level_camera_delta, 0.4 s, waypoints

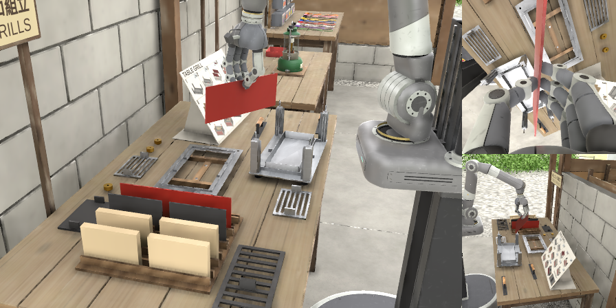R 41 404 1426, -11 99 4, -70 -10 71, 0, tips 0 -13 175, 30 9 177, 0 9 177, -30 8 178. Base. Camera 724, 0 41 91, 100 -1 0

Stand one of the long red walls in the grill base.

R576517616499459501500t500527485i500487494m500488494r500484492 B500500500
